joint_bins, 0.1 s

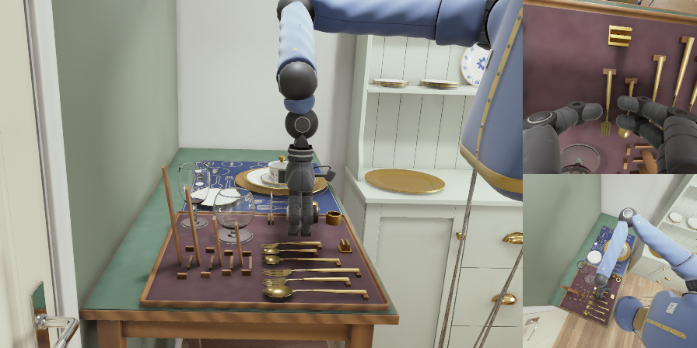R joints 95 19 -115 121 -63 -8 87, 551 24 46, -2 8 -100, -18 98 8, 21, tips 0 -23 158, 15 20 160, -15 21 160. Torso joints 893. Base. Camera 475 1109 510, 15 -95 -28, -99 -16 3

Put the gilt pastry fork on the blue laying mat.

126 128 127 127 129 126 127 18 128 129 128 128 128 128 128 127 128 128 128 128 128
